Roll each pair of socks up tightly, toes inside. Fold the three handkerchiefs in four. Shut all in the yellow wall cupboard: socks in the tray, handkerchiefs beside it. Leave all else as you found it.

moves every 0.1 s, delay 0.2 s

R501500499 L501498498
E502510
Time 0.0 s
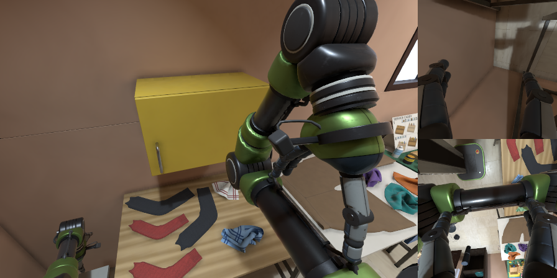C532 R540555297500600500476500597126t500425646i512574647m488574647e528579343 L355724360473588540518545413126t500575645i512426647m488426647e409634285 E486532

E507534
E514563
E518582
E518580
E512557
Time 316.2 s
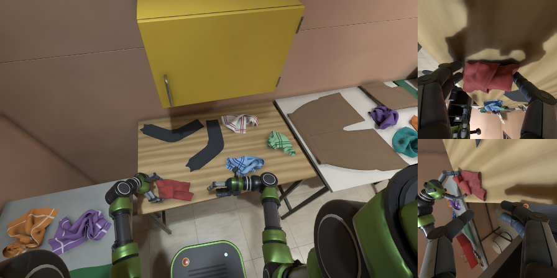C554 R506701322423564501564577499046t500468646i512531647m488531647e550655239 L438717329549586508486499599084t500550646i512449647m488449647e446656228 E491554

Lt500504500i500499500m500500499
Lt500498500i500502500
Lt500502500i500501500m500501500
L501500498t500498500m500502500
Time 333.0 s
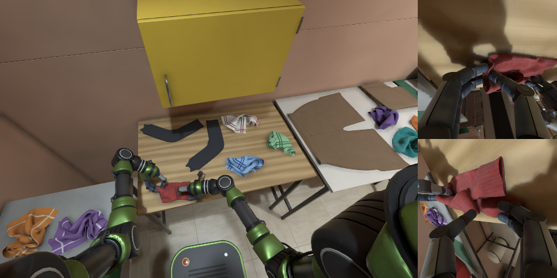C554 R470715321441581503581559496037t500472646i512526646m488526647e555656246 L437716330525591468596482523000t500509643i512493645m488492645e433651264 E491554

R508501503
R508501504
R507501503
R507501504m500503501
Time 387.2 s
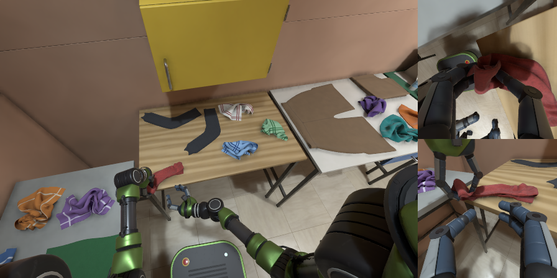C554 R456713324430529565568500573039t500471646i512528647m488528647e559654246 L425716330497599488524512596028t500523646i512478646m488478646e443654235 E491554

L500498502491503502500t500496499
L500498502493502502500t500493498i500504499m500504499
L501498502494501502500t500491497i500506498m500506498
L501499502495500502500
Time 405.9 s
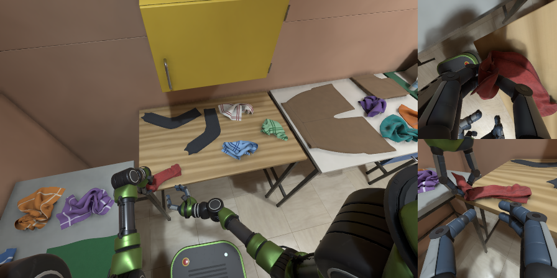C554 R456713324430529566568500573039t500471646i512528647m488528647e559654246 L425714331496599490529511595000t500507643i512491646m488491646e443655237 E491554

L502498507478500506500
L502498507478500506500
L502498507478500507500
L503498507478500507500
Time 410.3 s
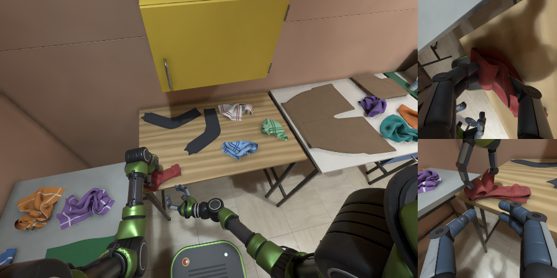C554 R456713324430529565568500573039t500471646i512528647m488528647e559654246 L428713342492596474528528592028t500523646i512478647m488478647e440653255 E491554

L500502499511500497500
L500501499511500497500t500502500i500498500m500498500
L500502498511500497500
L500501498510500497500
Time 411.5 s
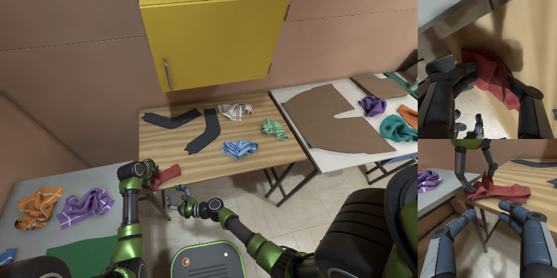C554 R456713324430529565568500573039t500471646i512528647m488528647e559654246 L429714343500600500530501596033t500526646i512475647m488475647e442654242 E491554

R501487511485502492500t500501500i500499500m500499500
R501487513484502491500t500504499i500497499m500496499
R502487514483502490500t500501500i500498500m500499500
R501488515483502490500t500503499m500497499
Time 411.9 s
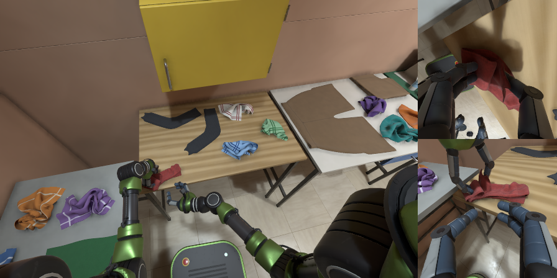C554 R457709327434543561569505572034t500474646i512526646m488525647e559654246 L429714343500600500530501596033t500526646i512475647m488475647e442654242 E491554

R501489516482503489500t500501500i500498500m500499500
R500490517481503489500t500503500m500497500
R499492517480503489500t500501501i500498501m500499501
R498494518480503489500t500502500i500499500m500499500
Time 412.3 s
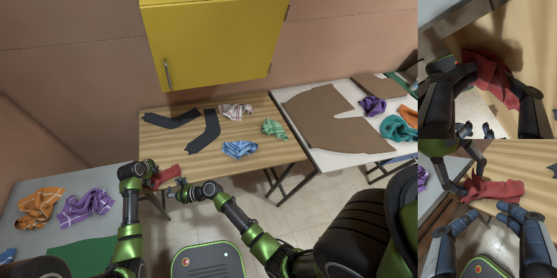C554 R457706332441562552572511568030t500477645i512524646m488523646e556654249 L429714343500600500529501596033t500526646i512475647m488475647e442654242 E491554

R498496519479503489500t500506498i500495499m500495499
R496497520479502490500t500502500i500499500m500498500
R496498522478502491500t500504499i500497499m500496499
R495499524479502491500t500499501i500500501m500500501
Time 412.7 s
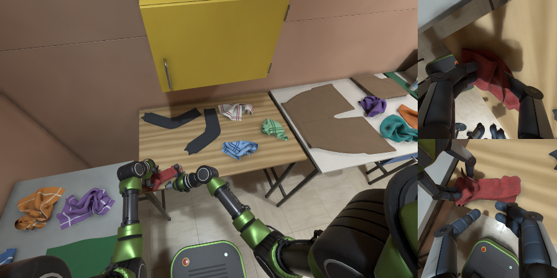C554 R457705338451579537576517563023t500481644i512521646m488520646e549654257 L429714343500600500529501596033t500526646i512475647m488475647e442654242 E491554

R494500524479502491500t500503499i500497499m500497499
R494501524479502491500t500500501i500498501m500499501
R494502522479502492500t500501500i500499500m500499500
R495503521480502492500t500505499i500497499m500496499
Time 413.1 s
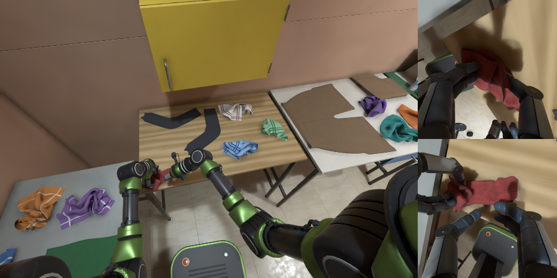C554 R455705345460590518579524556019t500482645i512519646m488518646e540652272 L429714343500600500529501596033t500526646i512475647m488475647e442654242 E491554

R496504518481502493500t500499500i500499500m500499500
R497504515483502493500t500503499i500497499m500497499
R498506511485502494500t500499501i500499501m500499501
R499514508490501496500t500501500i500499500m500499500
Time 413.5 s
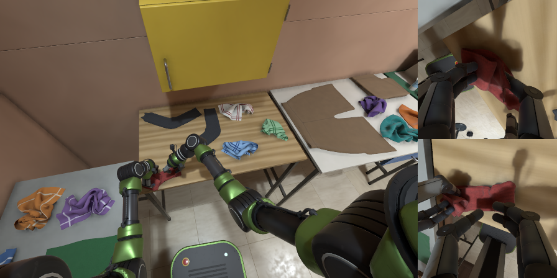C554 R453707352468595497583529548016t500484644i512517646m488516646e531645287 L429714343500600500529501596033t500526646i512475647m488475647e442654241 E491554

R500521504t500506498i500496499m500496499
R501519502t500501500i500499500m500499500
Rt500504499i500497499m500496499
Rt500498501i500501500m500501500
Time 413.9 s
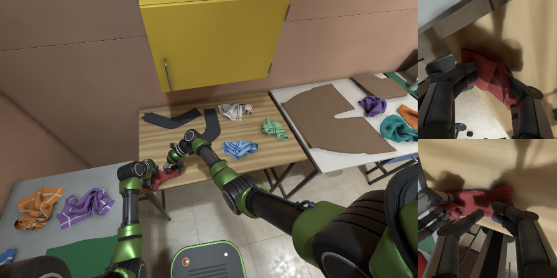C554 R453712354473595486585531543010t500487644i512515646m488513646e526638298 L429714343500600500529501596033t500526646i512475647m488475647e442654241 E491554

Rt500497502i500500501m500502501
Ri500501501
Rt500498501
Rt500499500
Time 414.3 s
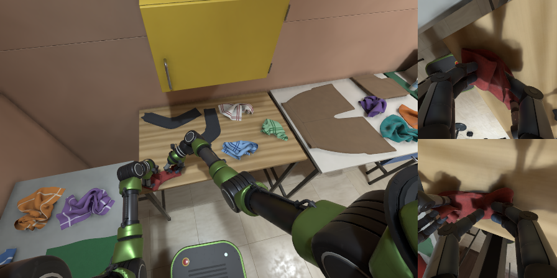C554 R453714354473595486585531543012t500485645i512515646m488514646e525637299 L429714343500600500529501596033t500526646i512475647m488475647e442654241 E491554

R500500499
hold
R500501499
R501501499
R501501499
R501501499
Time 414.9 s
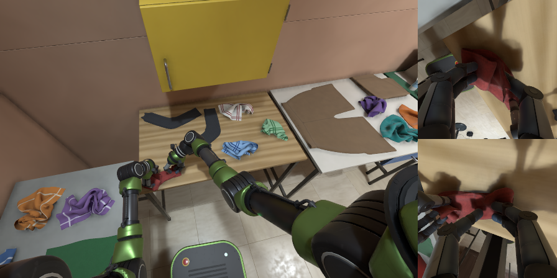C554 R453714354473595486585531543014t500484646i512515646m488515647e525637299 L429714343500600500529501596033t500526646i512475647m488475647e442654241 E491554

R501502499
hold
hold
hold
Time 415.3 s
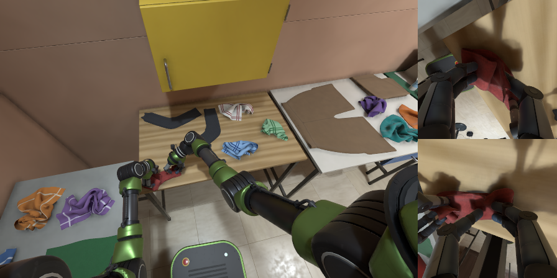C554 R453715354473595486585531543014t500484646i512515646m488515647e525637300 L429714343500600500529501596033t500526646i512475647m488475647e442654241 E491554

L501498500497500501500t500503500i500497500m500498500
L501497501493500502500m500497500
L501496502490500503500t500505500i500495500m500495500
Rm500501500 L501496502489500503500t500503500i500497500m500497500
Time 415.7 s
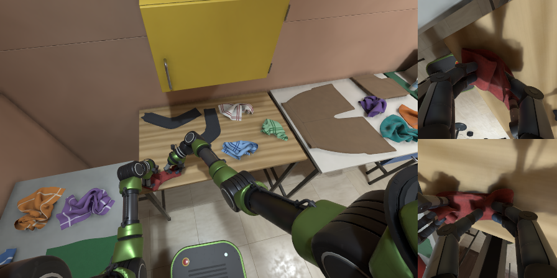C554 R453715354473595486585531543014t500484646i512515646m488515647e524637300 L429714343499600498529502596036t500527646i512474647m488474647e442654242 E491554

Ri500500501 L502495502489500503500t500505500i500495500m500495500
L502495502489500504500t500503500i500497500m500497500
L501495502489500504500t500506500i500494500m500494500
L501495501489500504500t500503500i500497500m500497500
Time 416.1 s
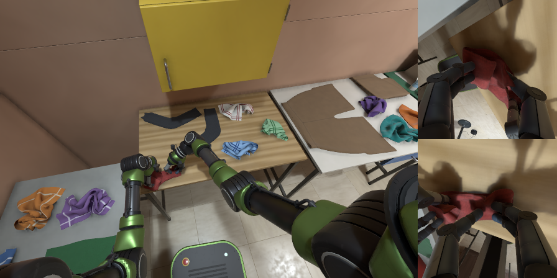C554 R453715354473595486585531543014t500484646i512515647m488515647e524637300 L429713343496599486529515594045t500532646i512470647m488470647e441654248 E491554

L501496499491500503500t500506500i500493500m500493500
L500496496494500502500t500503500i500497500m500497500
Ri500501500 L499497493495500501500t500507500i500493500m500493500
L498497492496500501500t500503500i500497500m500497500
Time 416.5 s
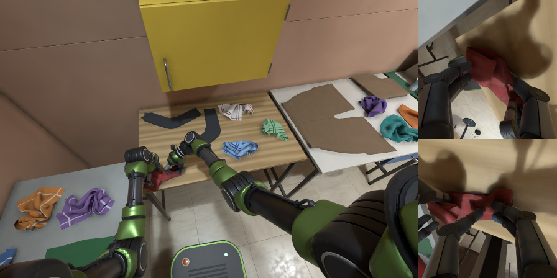C554 R453715354473595486585531543014t500484646i512515647m488515647e524637300 L429712343492596474528527592056t500537646i512464647m488464647e440653255 E491554

L498497492496500501500t500507500i500493500m500493500
Ri500501500 L498497492497500501500t500504500i500496500m500496500
L498497492497500501500t500508500i500492500m500492500
L498498492496500501500t500504500i500496500m500496500
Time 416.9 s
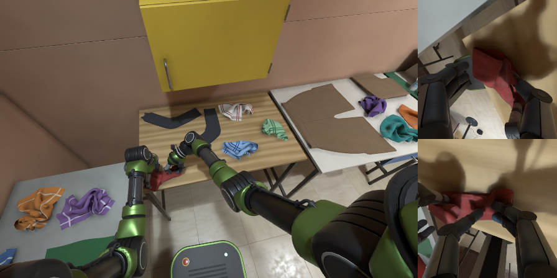C554 R453715354473595486585531543014t500484646i512515647m488515646e525637300 L428711341491595470528532591067t500543646i512459647m488459647e440652256 E491554

Ri500501500 L499498492496500501500t500507499i500493499m500493499
L499498492496500501500
L498498491498500501500m500496500
L498498490i500498500
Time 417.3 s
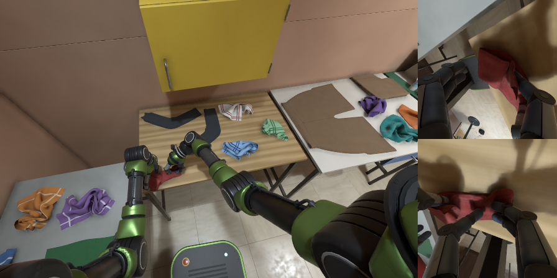C554 R453715354473595486585531543014t500484646i512515647m488515646e524637300 L427710338490593466528536589081t500550646i512452647m488452647e440652256 E491554

L497499489
L497500488501500500500
L497500489
L498500489
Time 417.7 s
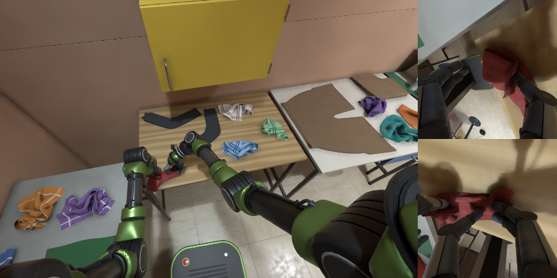C554 R453715354473595486585531543014t500484646i512515646m488515646e524637300 L427710335489593465528537589086t500552645i512449646m488449647e441653254 E491554

L498500489501500500500
L498500489t500501500i500498500m500498500
L497500489501500500500t500502500
L497500488501500500500i500499500m500499500
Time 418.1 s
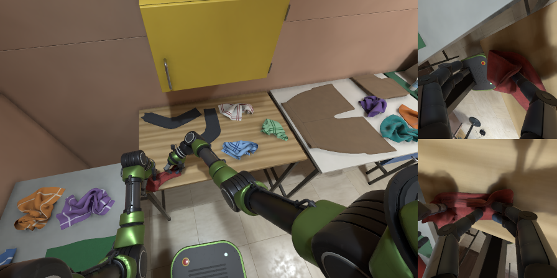C554 R453715354473595486585531543014t500484646i512515646m488515646e524637300 L426710332489593466528536589086t500552645i512449646m488449647e441653250 E491554

L497500488t500501501
L497500489501500500500
L498500489
L498500489501500499500t500499500
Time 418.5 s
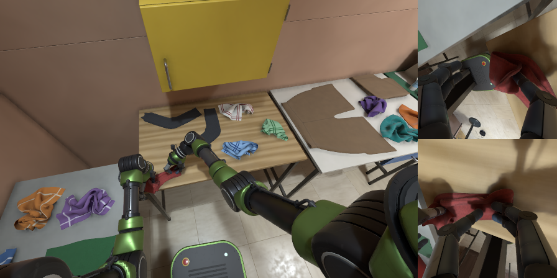C554 R453715354473595486585531543014t500484646i512515646m488515646e524637300 L424710329490594467528535590090t500555646i512448647m488448647e441654246 E491554

Rm500501501 L498500489
L498500490
L497500490501500500500
Rm500501500 L497500490
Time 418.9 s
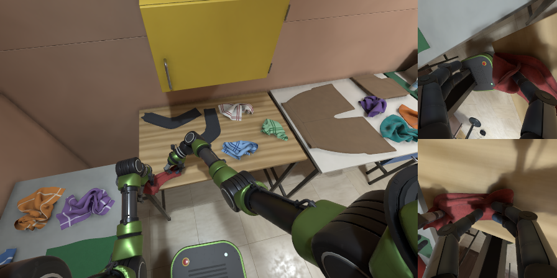C554 R453715354473595486585531543014t500484646i512515646m488515647e524637300 L423710325490594468528533590089t500554646i512448647m488448647e442654243 E491554

L497500489501500500500
L498500489501500500500
L498501489
L498500490501500500500
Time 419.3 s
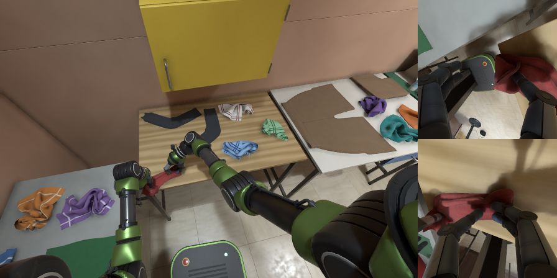C554 R453715354473595486585531543014t500484646i512515646m488515647e524637300 L422711322491595469528532590089t500554646i512448647m488448647e442654240 E491554

hold
hold
hold
hold
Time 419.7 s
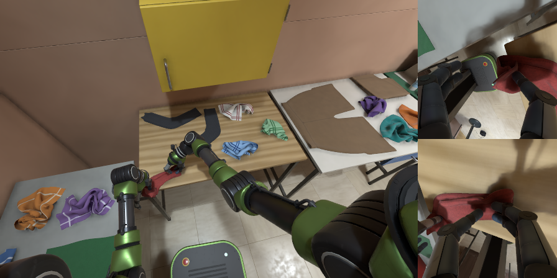C554 R453715354473595486585531543014t500484646i512515646m488515647e524637300 L422711319491595470528531591089t500554646i512448647m488448647e443654236 E491554

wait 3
R500499499i500501501e501507499 Le500507501
Re502514497 Le500512501
Re503522495 L500499499e500518502
R501498499e504525495 Le499521502
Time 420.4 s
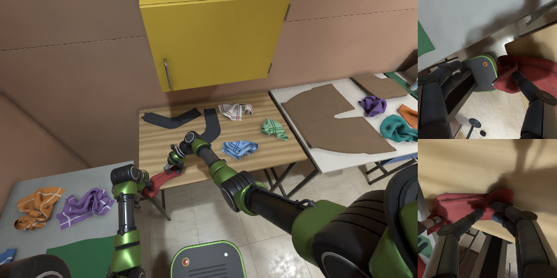C554 R453715354473595486585531543014t500484646i512515647m488515647e524637300 L422711319491595470528531591089t500554646i512448647m488448647e443654236 E491554

Re504527495 Le499523503
Re503528496 Le499525504
Re503529497 Le499526505
Rm500499500e502529497 Le499526506
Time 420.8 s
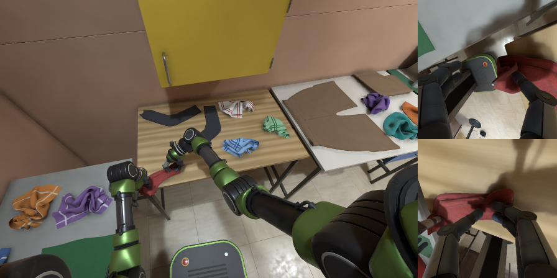C555 R451714351473595486584531545015t500484646i512515647m488515647e525645296 L420710316491595470526531591089t500554646i512448647m488448647e443660233 E491554

R501500499i500500499e502527498 Le498525506
Re501523499 Le498523506
Re500519500 L501500499e499519506
Re500514501 Le499515505
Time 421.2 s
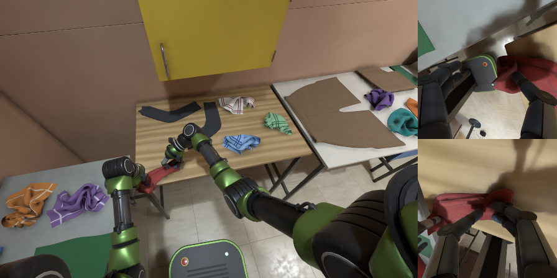C554 R450702353473595487585531543014t500484646i512515647m488515647e524642294 L418697318491595470528531591089t500554646i512448647m488448647e439656236 E491554

R500500499m500501500
hold
hold
hold
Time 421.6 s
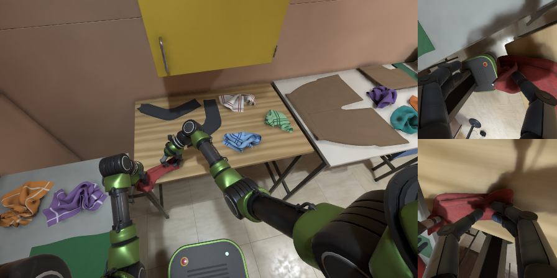C555 R456697352473595486585531543014t500484646i512515646m488515647e529643292 L424693317490595470529531591089t500554646i512448647m488448647e445657236 E491554

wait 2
B500499501
R501500499500501500500 L500500500 B500498502
Ri500500501 B501497504
L499499500500501500500 B501496505
R501499499500501500500 L499499500 B502494505
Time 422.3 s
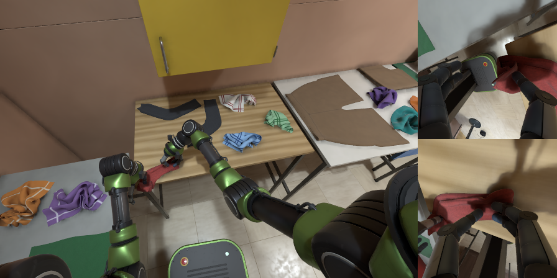C555 R456697352473595486585531543014t500484646i512515646m488515647e530643292 L424693317491595470528531591089t500554646i512448647m488448647e445657236 E491554

R500500499500502500500 L498499501500502500500 B502493506
L499500501 B502493507
R501500499500502500500 L498500501500502500500 B502492509
R500499498500502500500 L497500500500502500500 B502491509
